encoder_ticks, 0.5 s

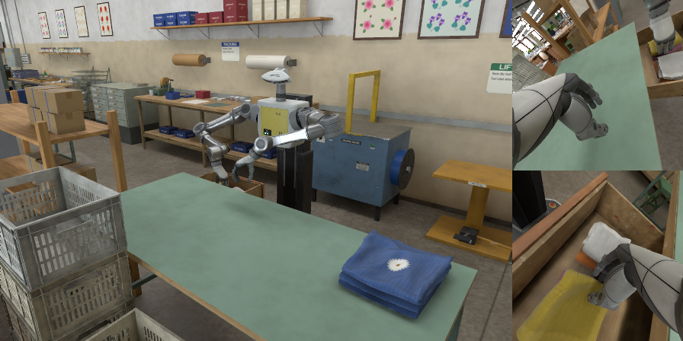R joints 29 64 -65 136 55 -68 -15, 385 -234 725, 0 -35 -94, 0 94 -35, 34, tips 14 25 134, 25 77 135, 6 73 135, -11 74 132. L joints 78 70 -87 125 75 -36 17, 581 155 924, 0 0 -100, -50 87 0, 42, tips 14 -22 134, 24 -79 135, 6 -80 135, -11 -80 131. Torso joints 681. Base. Camera 1885 1365 1600, -71 -62 -33, -65 76 -1
2380,2771,1314,3591,2670,1276,1875,34,14,25,134,25,77,135,6,73,135,-11,74,132,2931,2849,1061,3467,2899,1635,2240,42,14,-22,134,24,-79,135,6,-80,135,-11,-80,131,681,0,0,2048

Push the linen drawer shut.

2398,2751,1310,3606,2663,1240,1907,38,14,24,134,25,78,136,6,78,135,-11,78,131,2931,2849,1061,3467,2899,1635,2239,42,13,-21,134,24,-80,135,6,-80,135,-11,-80,132,681,0,0,2048
